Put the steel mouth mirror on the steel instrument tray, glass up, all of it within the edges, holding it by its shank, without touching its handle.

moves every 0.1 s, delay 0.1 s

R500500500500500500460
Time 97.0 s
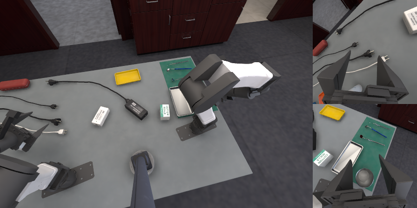C558 R555620359459566563567475570075 L378630313505564577568554451075

R499500501501497499460
R498501503502491497460
R498501506503484494479
R498500508505478491500
R497501510507473489500
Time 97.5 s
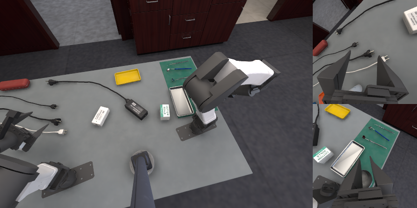C558 R554621360453566558556471578027 L378630313505564577568554451075

R497502510508472488500
R496503511508471488500
R496503511509471488500
R496504512510471489500
R496505512511472489500
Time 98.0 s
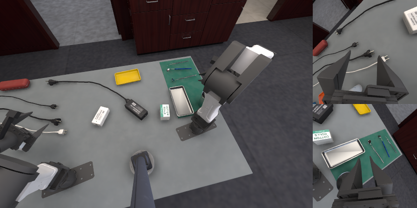C558 R550621364440568542509454588027 L378630313505564577568554451075

R495506512511472490500
R495506512511472490500
R495506513512471490500
R494507513513471491500
R494507513514472492500
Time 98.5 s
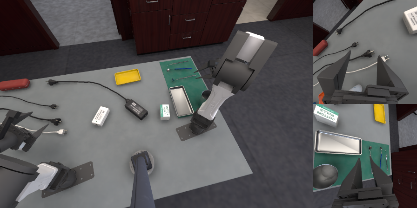C558 R547624369434571525462440571027 L378630313505564577568554451075

R494507513514472492500
R494508513514472493500
R493509513514472494500
R493509512514472494500
R493509512514472494500
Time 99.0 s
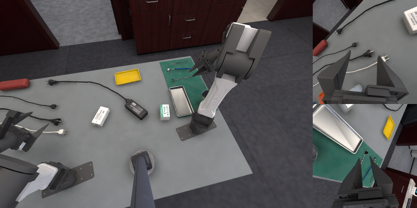C558 R543627375433573511432433530027 L378630313505564577568554451075

R492509511514472495500
R492510510514472496500
R492511510514472496500
R492511510514472497500
R492511510514473497500
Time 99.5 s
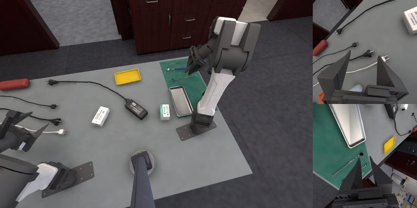C558 R538631379435576499426437479027 L378630313505564577568554451075

R493511510515473498500
R493512510516472498500
R494512511516472498500
R493513512516472499500
R493514512516473499500
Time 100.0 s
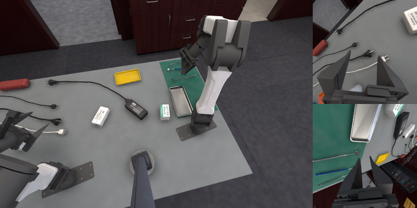C558 R534636383440579489446449433027 L378630313505564577568554451075

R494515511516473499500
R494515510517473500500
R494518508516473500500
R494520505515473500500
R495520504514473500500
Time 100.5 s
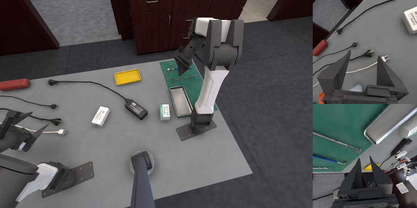C558 R531642387444582486484473405027 L378630313505564577568554451075

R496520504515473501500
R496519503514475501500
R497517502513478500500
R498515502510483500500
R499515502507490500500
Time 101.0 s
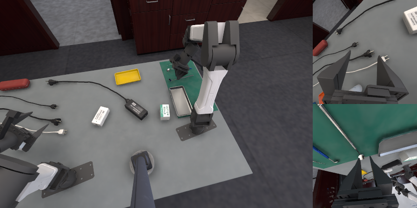C558 R529651389449584482524494403027 L378630313505564577568554451075

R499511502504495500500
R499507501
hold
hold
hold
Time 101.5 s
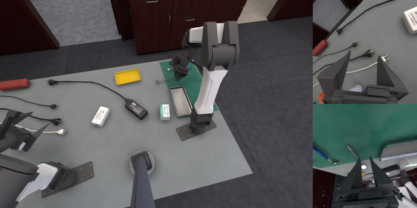C558 R529653390449584483529499404027 L378630313505564577568554451075

R491502501
R480499502
R470497502
R464495505
R462494507
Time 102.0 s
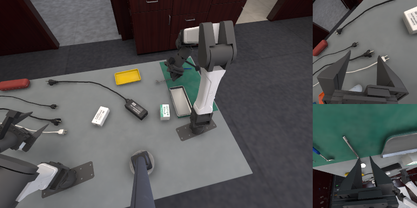C558 R521653389450585482530497405027 L378630313505564577568554451075

R464495507502500501500
R470498506
R476500504
R484501503
hold
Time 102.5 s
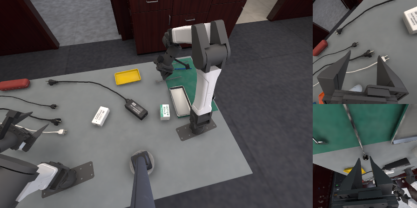C558 R507651390450585483530498405027 L378630313505564577568554451075

hold
hold
R493508502500500504500
R491515500500500506500
R493521496499499506500
R496522493497499504500
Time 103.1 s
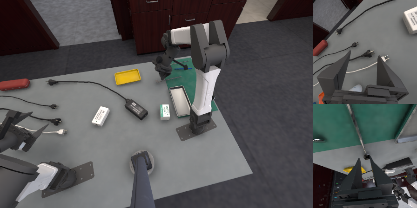C558 R505653390447583484530501405027 L378630313505564577568554451075

R498520494
R499516497
R499508499500500501500
R498505500501500501500
R499504501
hold
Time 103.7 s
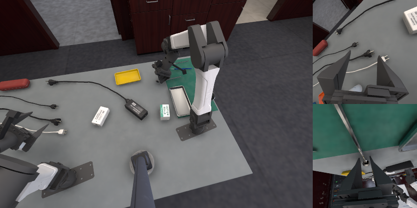C558 R504658389445581482531500405026 L378630313505564577568554451075

hold
R499504501501500501474
hold
hold
R500504497499500501500
R499495496
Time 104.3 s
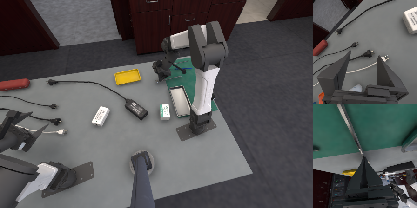C558 R504658390444581484531502405002 L378630313505564577568554451075

R497480495
R498470496499504500500
R497469500501511500500
R496472500503516500500
R497475498502519501500
